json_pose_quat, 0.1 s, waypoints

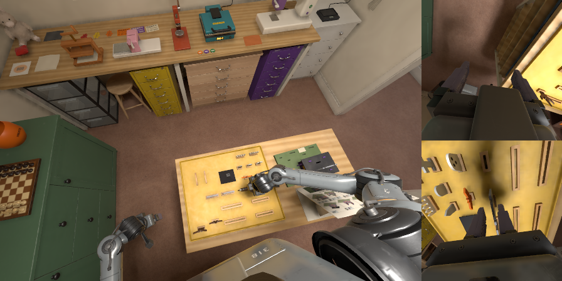R 188 -267 129, 0 0 -100, -98 19 0, 28. L 241 300 158, 0 0 -100, 7 -100 0, 93. Base. Head -23 69. Camera 212 -22 1051, 33 -14 -93, -39 -92 0
{"right": {"position": [0.188, -0.267, 0.129], "rotation": [0.000, 0.636, -0.772, 0.001], "gripper": 0.028}, "left": {"position": [0.241, 0.300, 0.158], "rotation": [0.000, 0.999, 0.033, 0.000], "gripper": 0.093}, "base": [0.000, 0.000, 0.000], "head": [-0.400, 1.200]}

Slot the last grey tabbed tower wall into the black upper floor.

{"right": {"position": [0.192, -0.247, 0.111]}, "left": {"position": [0.241, 0.300, 0.159], "rotation": [-0.001, 1.000, 0.026, -0.001]}, "head": [-0.394, 1.200]}
